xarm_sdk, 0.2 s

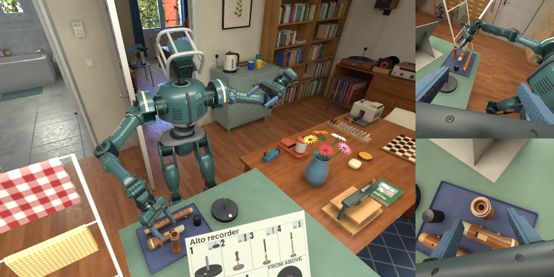R 630 -268 134, 39 35 -85, 65 -76 -1, 70. L 365 276 471, 15 -92 -37, -98 -19 10, 110. Base. Camera 1163 -295 908, -77 30 -57, 38 93 -2
right.set_servo_cartesian([630.3, -268.0, 133.7, -179.1, -31.9, 40.2])
right.set_gripper_position(541)
left.set_servo_cartesian([365.0, 276.3, 471.1, 165.0, -67.4, -64.8])
left.set_gripper_position(850)
base.move(0.0, 0.0, 0.0)

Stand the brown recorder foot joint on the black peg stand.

right.set_servo_cartesian([628.5, -263.0, 129.3, -179.5, -35.1, 42.1])
left.set_servo_cartesian([365.1, 276.4, 471.0, 165.0, -67.4, -64.8])
base.move(0.1, 0.0, 0.0)
